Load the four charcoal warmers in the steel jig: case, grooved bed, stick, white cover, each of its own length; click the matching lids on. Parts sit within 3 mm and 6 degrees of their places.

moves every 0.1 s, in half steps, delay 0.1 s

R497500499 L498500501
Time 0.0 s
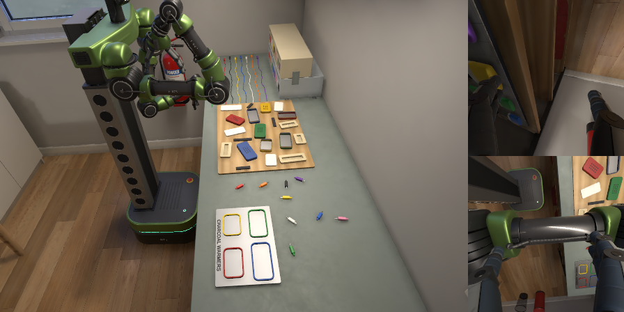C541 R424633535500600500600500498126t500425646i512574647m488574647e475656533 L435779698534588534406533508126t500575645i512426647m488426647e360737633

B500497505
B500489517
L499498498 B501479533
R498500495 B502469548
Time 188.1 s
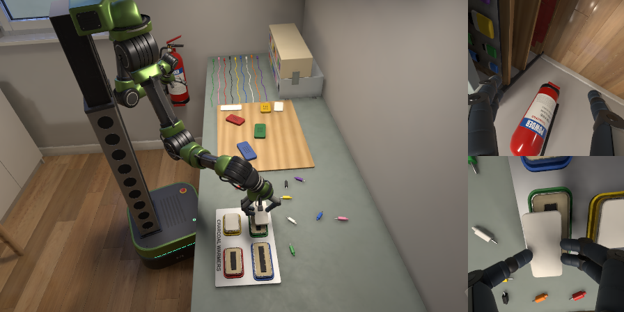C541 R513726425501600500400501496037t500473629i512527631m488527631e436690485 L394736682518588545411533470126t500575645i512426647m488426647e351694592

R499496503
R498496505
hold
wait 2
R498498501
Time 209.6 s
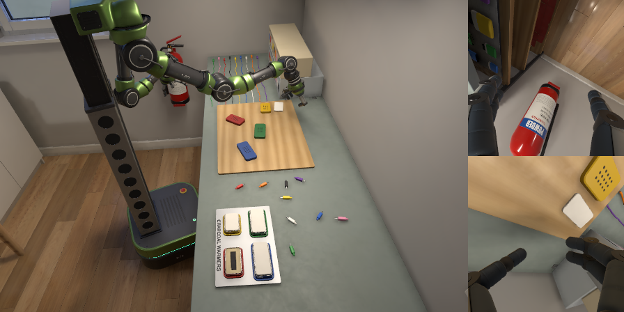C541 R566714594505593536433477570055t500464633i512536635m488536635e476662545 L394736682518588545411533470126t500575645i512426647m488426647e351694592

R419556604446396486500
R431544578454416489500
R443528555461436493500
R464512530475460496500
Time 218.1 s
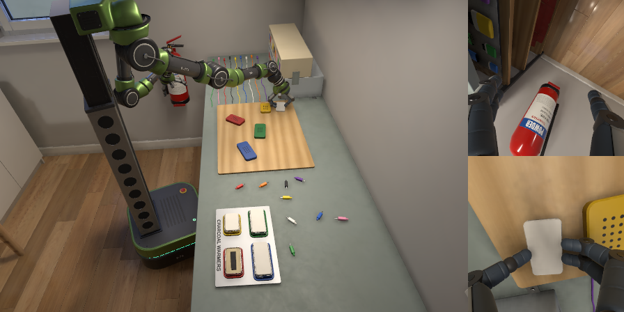C541 R553734612500600500401500514037t500473629i512527631m488527631e470656562 L394736682518588544411533470126t500575645i512426647m488426647e351694592

hold
R497498497t500506498
R497496497m500495498
R497492497t500507497i500494498m500494498
R497488499
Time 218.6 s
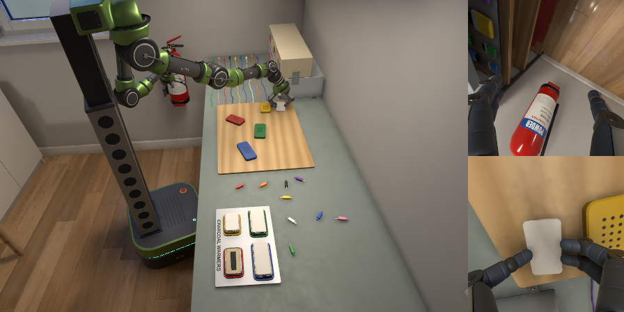C541 R553734612500600500401500514037t500473629i512527631m488527631e470656562 L394736682518588544411533470126t500575645i512426647m488426647e351694592

R497482499
R499474498t500509496i500493497m500493497
R504460492504506501500
R511446483509514501500
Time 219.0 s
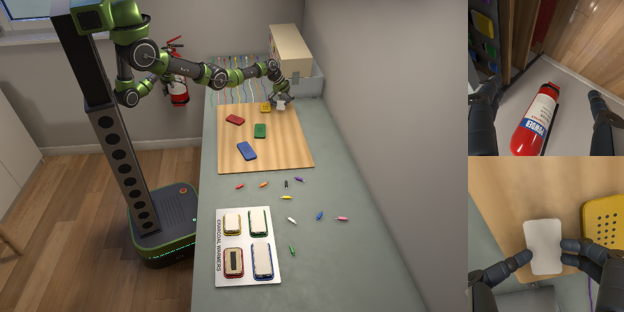C541 R553731612500600500401500514037t500473629i512527631m488527631e469657562 L394736682518588544411533470126t500575645i512426647m488426647e351694592

R527430463522534503500t500511495i500491497m500491497
R544422439534556507500
R564426407546584509500
R575438379553606513500t500512494i500490496m500490496
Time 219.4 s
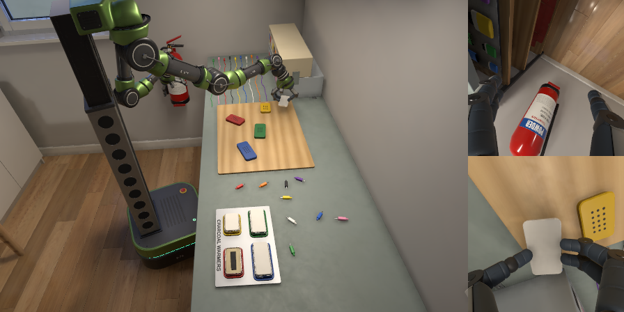C541 R558720607500599513406495534037t500473629i512527631m488527631e470660557 L394736682518588544411533470126t500575645i512426647m488426647e351694592

R577458355554620514500
R572470342550624516500t500513493i500489496m500489496
R565480334544624516500
R556486331540620515500t500514493i500488496m500488496
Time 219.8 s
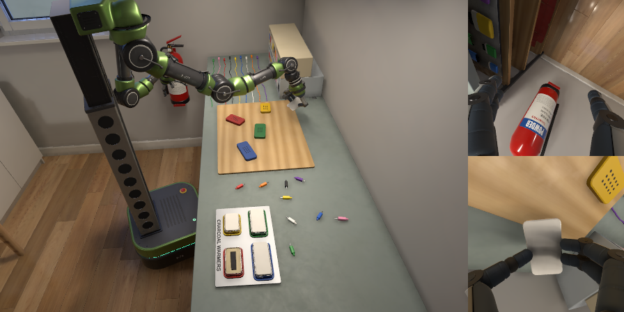C541 R570713585510592539446472579037t500473629i512527631m488527631e476662544 L394736682518588544411533470126t500575645i512426647m488426647e351694592

R544494329536618517500
R535498328531614516500t500516492i500487495m500487495
R526500325527610516500
R520500325524606515500
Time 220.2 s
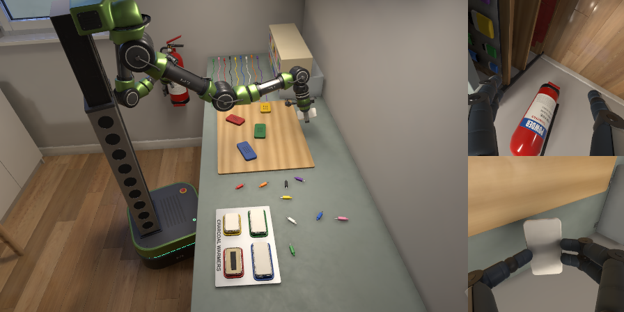C541 R579712554532584543513451586037t500473629i512527631m488527631e479665528 L394736682518588545411533470126t500575645i512426647m488426647e351694592

R513498323522604513500
R506500323519602512500t500518491i500486494m500486494
R498498324517600511500
R492498326516596509500t500519490i500485493m500485493
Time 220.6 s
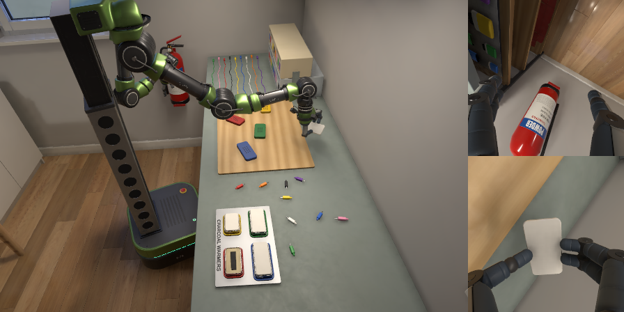C541 R581713529546583532555445563037t500473629i512527631m488527631e480666519 L394736682518588545411533470126t500575645i512426647m488426647e351694592

R486498326515594507500
R480498328515594505500
R476496328513592502500t500520489i500484493m500484493
R470496330511592500500
